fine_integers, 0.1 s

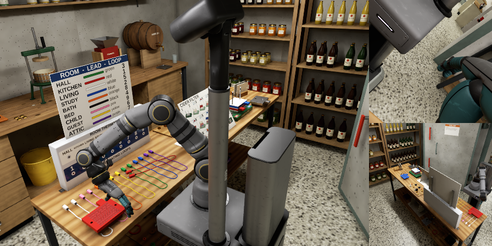R 296 246 119, 0 0 -100, -100 2 0, 81, tips 13 -25 94, 17 104 95, 4 105 96. Base. Camera -364 715 823, 53 -72 -44, -81 -58 -4
29621,24636,11912,-21995,22337,3,8060,1268,-2534,9413,1747,10411,9505,368,10464,9588,0,0,0

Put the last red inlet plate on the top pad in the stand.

29938,24608,11971,-21993,22330,11,8060,1288,-2532,9412,1736,10347,9483,377,10388,9637,-3,8,0
